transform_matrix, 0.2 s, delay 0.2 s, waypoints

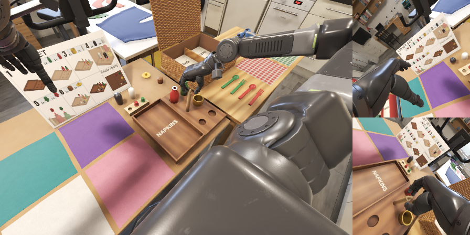R 343 -452 162, 0 -1 -100, 90 43 0, 26, tips 15 26 124, 24 67 125, 6 67 125, -10 41 65, -21 40 59. L 532 -53 344, -1 0 -100, -100 0 1, 96, tips 15 12 123, 21 -106 124, 4 -106 125, -13 -107 122, -28 -104 102. Base. Head -46 52. Camera 65 -58 610, 40 -44 -80, -72 -70 3
right matrix: -0.430 0.903 -0.001 0.343 0.903 0.430 -0.005 -0.452 -0.004 -0.004 -1.000 0.162; gripper: 0.026; thumb: 0.015 0.026 0.124; index: 0.024 0.067 0.125; middle: 0.006 0.067 0.125; ring: -0.010 0.041 0.065; little: -0.021 0.040 0.059
left matrix: 0.000 -1.000 -0.005 0.532 -1.000 0.000 0.003 -0.053 -0.003 0.005 -1.000 0.344; gripper: 0.096; thumb: 0.015 0.012 0.123; index: 0.021 -0.106 0.124; middle: 0.004 -0.106 0.125; ring: -0.013 -0.107 0.122; little: -0.028 -0.104 0.102
base: 0.000 0.000 0.000
head: -0.801 0.899

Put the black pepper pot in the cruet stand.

right matrix: -0.430 0.903 0.001 0.343 0.903 0.430 -0.005 -0.452 -0.005 -0.001 -1.000 0.175; gripper: 0.038; thumb: 0.015 0.018 0.124; index: 0.024 0.076 0.125; middle: 0.006 0.076 0.125; ring: -0.010 0.040 0.066; little: -0.021 0.039 0.060
left matrix: 0.001 -1.000 -0.002 0.532 -1.000 -0.001 0.001 -0.053 -0.001 0.002 -1.000 0.344
base: 0.001 0.000 0.000
